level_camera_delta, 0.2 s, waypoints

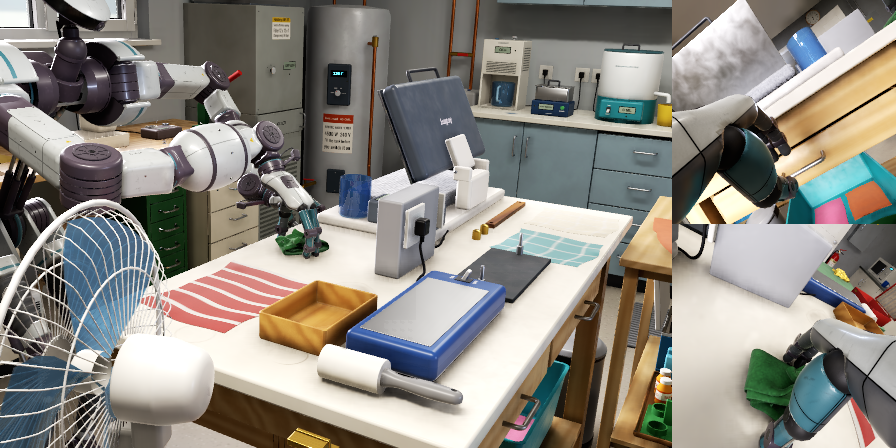R -74 518 1601, 1 100 -2, 62 -2 -78, 104, tips 21 -4 153, 30 120 155, 6 120 155. L -49 630 2082, 59 74 -32, -64 67 37, 32, tips 21 -32 153, 30 -84 155, 6 -84 154. Base. Camera 1417, 1 28 96, 100 -4 0

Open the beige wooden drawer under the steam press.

R500506500500500500482t500505500i500496500m500495500 L520509492498500498501t500500500m500499500 B500500500
